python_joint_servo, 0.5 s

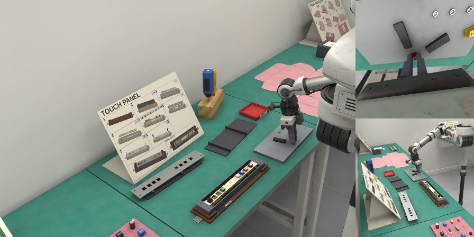R joints 97 98 -110 115 -90 80 5, 517 -307 32, -19 -4 -98, 19 -98 0, 12. Torso joints 667. Base. Camera -48 893 919, 61 -60 -52, -73 -69 -6
arm.servo_j([1.694, 1.706, -1.922, 2.001, -1.573, 1.394, 0.087])
arm.gripper.move(0.012)
torso.move(0.667)
base.move(0.000, 0.000, 0.000)

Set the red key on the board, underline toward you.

arm.servo_j([1.676, 1.763, -1.843, 2.118, -1.512, 1.440, 0.145])
arm.gripper.move(0.000)
